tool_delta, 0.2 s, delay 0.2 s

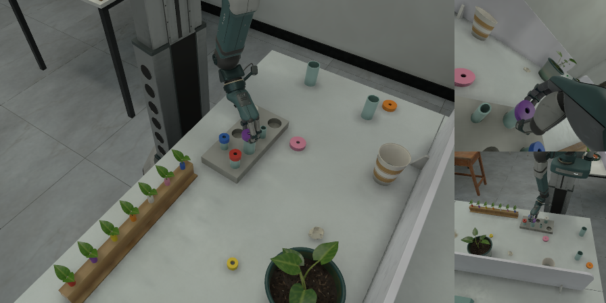R 67 836 781, 5 99 -12, 39 -13 -91, 39, tips 15 18 125, 24 72 126, 7 72 125. Base. Camera 938, 0 76 65, 100 0 0

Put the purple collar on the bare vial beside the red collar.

R500504507510500500485t501509499i500494499m500496499
